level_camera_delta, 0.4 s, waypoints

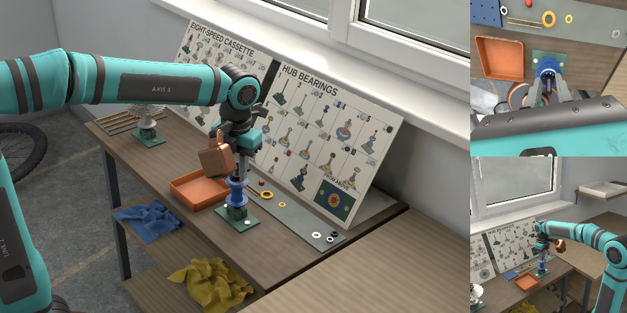R 1 735 1074, 0 100 0, 85 0 -52, 26. Camera 873, 0 54 84, 100 0 0

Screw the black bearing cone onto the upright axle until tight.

R501500500500376500500
